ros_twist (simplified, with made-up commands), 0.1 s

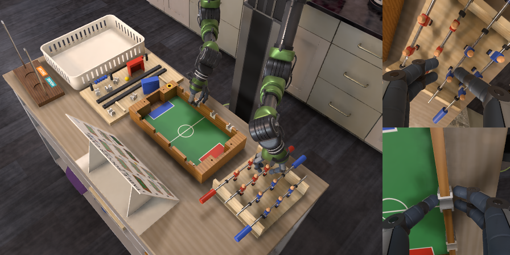R 425 59 933, -4 2 -100, -100 2 4, 22, tips 0 -20 145, 12 19 146, -12 19 147. L 537 524 1021, -1 -10 -99, -41 91 -9, 23, tips 0 21 145, 12 -20 147, -12 -20 147. Base. Camera 1176 781 2056, -43 -44 -78, -72 69 1

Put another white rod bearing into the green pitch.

right_twist: {linear: {x: -0.001, y: 0.001, z: 0.041}, angular: {x: 0.00, y: 0.00, z: 0.00}}
right_gripper: {position: 0.023}
right_thumb: {thumb_x: 0.000, thumb_y: 0.000, thumb_z: 0.000}
right_index: {index_x: 0.000, index_y: 0.000, index_z: 0.000}
right_middle: {middle_x: 0.000, middle_y: 0.000, middle_z: 0.000}
left_twist: {linear: {x: 0.000, y: 0.000, z: 0.000}, angular: {x: 0.00, y: 0.00, z: 0.00}}
left_gripper: {position: 0.024}
left_thumb: {thumb_x: 0.000, thumb_y: 0.000, thumb_z: 0.000}
left_index: {index_x: 0.000, index_y: 0.000, index_z: 0.000}
left_middle: {middle_x: 0.000, middle_y: 0.000, middle_z: 0.000}
cmd_vel: {linear: {x: 0.000, y: 0.000}, angular: {z: 0.00}}
